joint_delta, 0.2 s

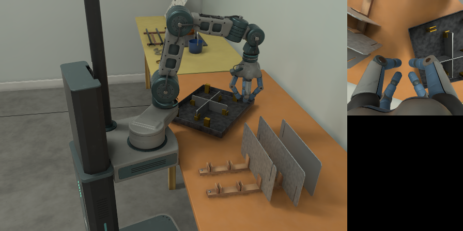R joints -41 63 4 105 -3 72 -79, 498 -10 195, 0 2 -100, 50 86 2, 32, tips 0 -26 157, 26 0 158, 0 25 158, -26 0 158. Torso joints 590. Base. Camera -308 -1031 850, 36 78 -51, 91 -42 1

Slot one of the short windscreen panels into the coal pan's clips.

R560499521464515516476499t500500500i500500500m500500500r500500499
